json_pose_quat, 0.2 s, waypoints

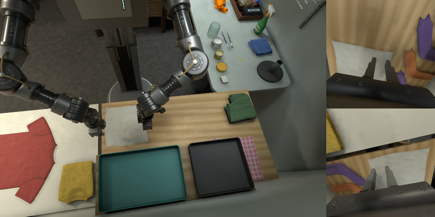R 530 -127 910, 8 5 -100, -100 0 -8, 26. L 528 116 910, 8 -5 -100, 100 0 8, 26. Base. Camera 810 125 1831, -37 10 -92, 14 99 5
{"right": {"position": [0.530, -0.127, 0.910], "rotation": [0.046, -0.708, 0.704, -0.011], "gripper": 0.026}, "left": {"position": [0.528, 0.116, 0.910], "rotation": [0.045, 0.706, 0.707, 0.011], "gripper": 0.026}, "base": [0.000, 0.000, 0.000]}

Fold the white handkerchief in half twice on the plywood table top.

{"right": {"position": [0.558, -0.123, 0.879], "rotation": [0.028, -0.708, 0.705, -0.002]}, "left": {"position": [0.555, 0.109, 0.879], "rotation": [0.028, 0.706, 0.707, 0.002]}, "base": [0.000, 0.000, -0.001]}
